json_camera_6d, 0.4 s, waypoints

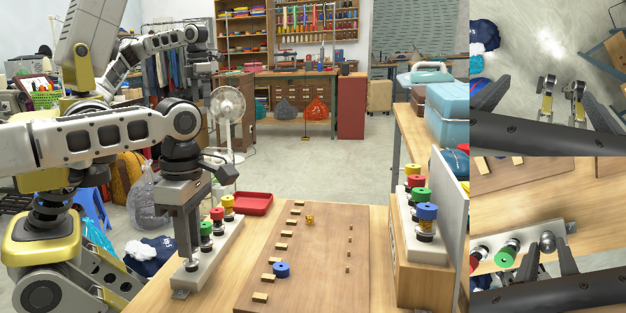R -75 144 636, 5 96 27, -31 28 -91, 26. L -109 -182 1261, 6 96 27, 38 23 -89, 110. Base. Camera 377, -6 -96 -27
{"right": {"position": [-0.075, 0.144, 0.636], "rotation": [0.948, 0.037, -0.316, -0.314, 0.278, -0.908], "gripper": 0.026}, "left": {"position": [-0.109, -0.182, 1.261], "rotation": [0.923, -0.154, 0.353, 0.381, 0.232, -0.895], "gripper": 0.110}, "base": [0.000, 0.000, 0.000]}

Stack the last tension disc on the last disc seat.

{"right": {"position": [-0.074, 0.149, 0.637], "rotation": [0.948, 0.036, -0.317, -0.314, 0.277, -0.908], "gripper": 0.000}, "left": {"position": [-0.109, -0.182, 1.261], "rotation": [0.923, -0.154, 0.353, 0.381, 0.232, -0.895], "gripper": 0.110}, "base": [0.000, 0.000, 0.000]}
